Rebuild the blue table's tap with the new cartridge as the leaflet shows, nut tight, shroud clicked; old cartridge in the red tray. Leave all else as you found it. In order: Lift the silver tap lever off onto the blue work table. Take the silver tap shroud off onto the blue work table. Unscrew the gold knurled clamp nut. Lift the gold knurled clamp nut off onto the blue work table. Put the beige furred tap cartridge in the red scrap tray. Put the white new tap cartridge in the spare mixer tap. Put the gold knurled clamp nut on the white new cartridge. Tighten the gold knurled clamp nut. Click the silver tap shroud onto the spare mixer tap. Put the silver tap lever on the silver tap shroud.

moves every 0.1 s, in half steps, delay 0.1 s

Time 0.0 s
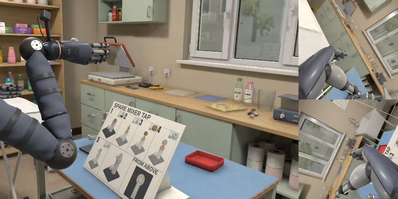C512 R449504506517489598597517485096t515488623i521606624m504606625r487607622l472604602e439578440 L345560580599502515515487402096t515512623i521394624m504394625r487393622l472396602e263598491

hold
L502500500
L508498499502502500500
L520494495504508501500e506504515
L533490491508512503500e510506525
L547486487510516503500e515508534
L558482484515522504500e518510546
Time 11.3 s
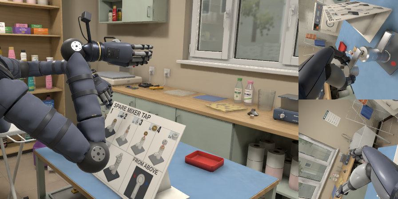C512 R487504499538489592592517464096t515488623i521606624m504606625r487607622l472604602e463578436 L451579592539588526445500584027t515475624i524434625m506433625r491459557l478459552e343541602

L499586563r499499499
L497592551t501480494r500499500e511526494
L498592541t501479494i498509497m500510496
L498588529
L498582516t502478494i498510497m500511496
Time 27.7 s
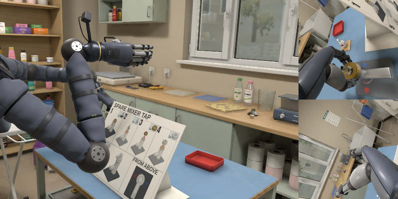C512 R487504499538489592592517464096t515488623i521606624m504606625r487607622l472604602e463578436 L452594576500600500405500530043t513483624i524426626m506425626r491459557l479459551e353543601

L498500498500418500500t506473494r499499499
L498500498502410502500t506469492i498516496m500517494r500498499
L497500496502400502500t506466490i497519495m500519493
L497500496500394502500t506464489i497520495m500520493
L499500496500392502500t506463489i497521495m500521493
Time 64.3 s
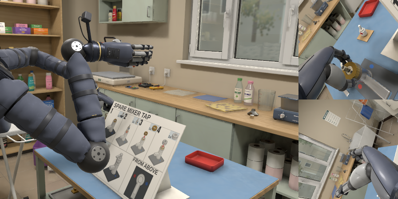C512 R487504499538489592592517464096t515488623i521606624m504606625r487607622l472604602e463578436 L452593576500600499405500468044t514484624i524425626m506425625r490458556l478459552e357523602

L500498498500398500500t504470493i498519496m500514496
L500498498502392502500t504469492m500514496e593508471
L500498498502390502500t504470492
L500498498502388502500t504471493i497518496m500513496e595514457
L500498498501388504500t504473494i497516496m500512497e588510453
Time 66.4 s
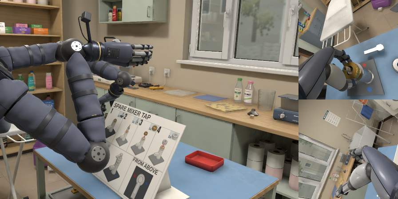C512 R487504499538489592592517464096t515488623i521606624m504606625r487607622l472604602e463578436 L452591576500600500587500450043t516484624i524426626m506426625r490457556l478458551e402515578

hold
L500472500t502476495i498515497m500509498
L500446500t502480496i498513497m501507498
L498434500500504500500t501483497i498511498m501506499e491448495
L492440501500508500500t501485498m501505499e491442493
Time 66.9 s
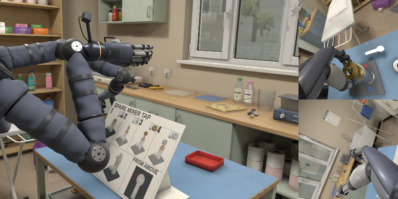C512 R487504499538489592592517464096t515488623i521606624m504606625r487607622l472604602e463578436 L452586576500600500587500450043t515484624i524426626m506426625r490457556l478458551e401512578

L480456503500516500500t501486498i498510498
L465476507500524502500
L449496513500530502500
L439510514500536500500t501484497i499510498
L437522513500538500500
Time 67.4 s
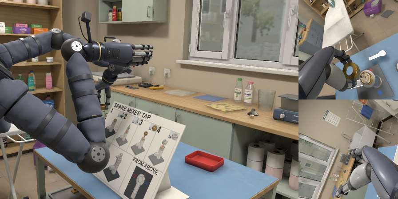C512 R487504499538489592592517464096t515488623i521606624m504606625r487607622l472604602e463578436 L445577578500600500576500435044t515485624i524426626m506426626r490457556l478458551e394501582

L439530511500538500500t501483497i499511498m500506498
L443538510500538500500t501482497m500507498
L447542511500538500500t502481497i498512498
L451546511500538502500t502480497
L453550511500538502500e452536533
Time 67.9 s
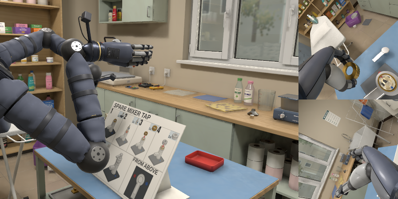C512 R487504499538489592592517464096t515488623i521606624m504606625r487607622l472604602e463578436 L429585581500600500549500413044t514485624i525426626m506426625r490457556l478458551e379502592

L457554508500538500500t502481497e445556538
L461558507500538500500e442564536
L465560507500538500500t502483497m500506498e444566530
L470562504500540500500i498511498e447564524
L476562503500538500500t502484498e446562520
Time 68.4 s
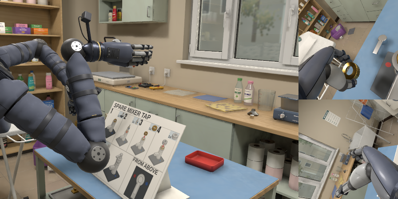C512 R487504499538489592592517464096t515488623i521606624m504606625r487607622l472604602e463578436 L418601583499600500515500401044t515484624i524426626m506426625r490457556l478458551e365516600

Re500498500 L480562503500536498500m500505499e449562513
L486558504500534498500t501483498m500506499e456554506
L490552503500530500500e468536504
L496546501500522500500e482532500
L500542500500516498500e484530500
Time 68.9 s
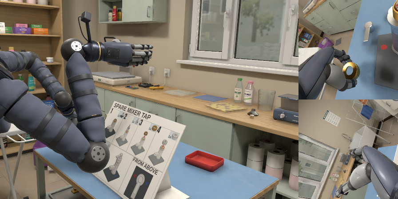C512 R487504499538489592592517464096t515488623i521606624m504606625r487607622l472604602e463578436 L413617584499600500482499402044t515485625i524426626m506426626r490457556l478458551e353530603

L500536500e497526496
L498530500t501485498i498510498m500505499
L500516500t501486498
Lm500504499
hold
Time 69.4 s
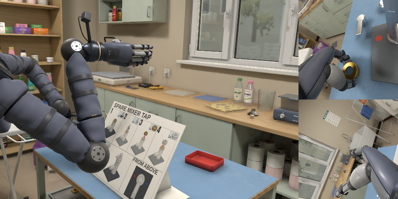C512 R487504499538489592592517464096t515488623i521606624m504606625r487607622l472604602e463578436 L413626584500600500475500403044t515485625i524426626m506426626r490457556l478458551e352536602

Li499510498
L498500498t501489499i499507499
Lt500496500i500503500m500501500
L500500500t500501500i500499500m500499500
Lt500502500i500498500m500498500
Lt500503500i499496500m500496500
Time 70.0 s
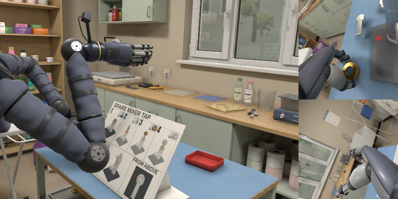C512 R487504499538489592592517464096t515488623i521606624m504606625r487607622l472604602e463578436 L413626584500600500475500403046t514486625i524425626m506425626r490457556l478458551e352536602

Lt500504500i499496500m500495500
Lt500507500i500490500m500491500r500502504l501502502
Lt501504499i500492499r500501504l500501503
Li500495499r500502507l501502506
Ll500501504
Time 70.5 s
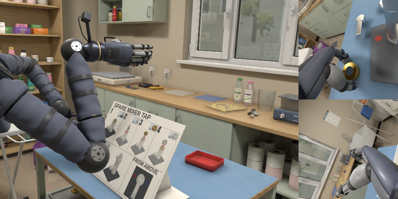C512 R487504499538489592592517464096t515488623i521606624m504606625r487607622l472604602e463578436 L413626584500600500475500403062t514492625i524416626m506416626r490459559l478460553e353536602

Lr500500504
Lt500499500r500500502l500500502
Lr500500502
L500498500
L500496500r500500502l500500502
L500484500
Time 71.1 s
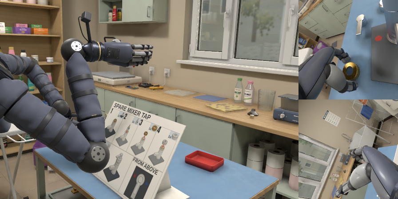C512 R487504499538489592592517464096t515488623i521606624m504606625r487607622l472604602e463578436 L413626584500600499475500403062t515492624i523415625m506415626r490459565l478460558e352536602

L500472498
L500460500
L500456500
L500458500
L500466500
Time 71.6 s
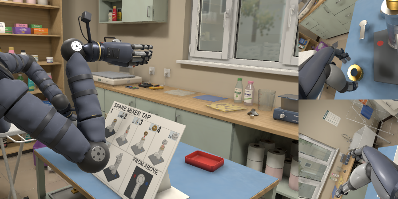C512 R487504499538489592592517464096t515488623i521606624m504606625r487607622l472604602e463578436 L413618584500600499475500403062t515491624i523415625m506415626r490459566l478460560e349533603

L500480500
hold
hold
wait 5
Lt500501501i500499501m500501499
Lt499505501i498494501m500512496
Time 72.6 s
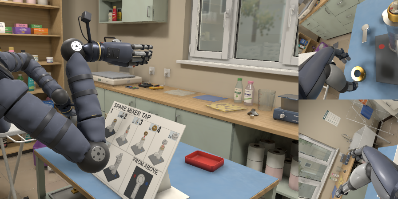C512 R487504499538489592592517464096t515488623i521606624m504606625r487607622l472604602e463578436 L413613584500600500475500403062t515491624i523415625m506415626r490459566l478460560e348531603

Lt500512501i495487501m499531481
Lt500517499i494483498m500538462
Lt501516498i494487497m501529458
hold
Lt500504499i498495498
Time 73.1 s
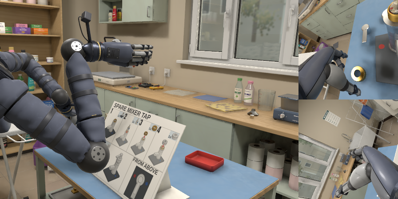C512 R487504499538489592592517464096t515488623i521606624m504606625r487607622l472604602e463578436 L413613584500600500475500403068t515510624i517399625m506456585r490459566l478460560e348531603

Lm500501494
Lm500500495
L508492499500504498500t500492501i500508500
L522478499497510492500t500488502i500512501e494484501
L536460497492518487500t500487501i500512500
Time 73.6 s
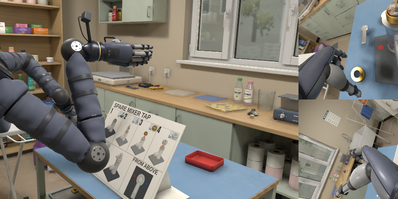C512 R487504499538489592592517464096t515488623i521606624m504606625r487607622l472604602e463578436 L415612584501600499473499404064t515508624i515402626m506457574r490459566l478460560e348531603

L546448496489524481500t500488500i500511500
L552442497487526480500t500490500i500511500
L558438496487526478500t500489500i500512500
L560434496487528478500t500488500i500511500
L560436496487528478500t500490500i500512500
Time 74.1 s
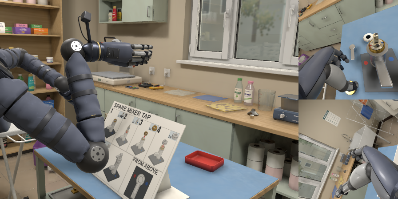C512 R487504499538489592592517464096t515488623i521606624m504606625r487607622l472604602e463578435 L429597582517598487452496413037t515490625i516421626m506457574r490459566l478460560e341525604

L556440496487526478500t500491500i500511500e484482498
L550444499489524479500t500491500i500505500
L544452498492522483500t500494500
L538460497492518485500t501491498i501512497m500500499r500500499l501500499
L532468498492514489500t500498500i500502500m500499500r500501500l501500500
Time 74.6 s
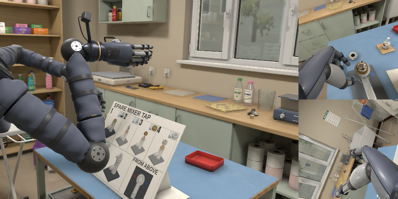C512 R487504499538489592592517464096t515488623i521606624m504606625r487607622l472604602e463578436 L443582581529591472433499426018t515477625i516431626m506457574r490459566l478460560e337522603

L526474498495512491500t500493498i500507498r500500499
L518482498495508493500t501482495i502514495m500500498r500500497l500500498
L506492499t499500501i499497501m500500501r499500500l500501500
Lt499505502
Lr500500502
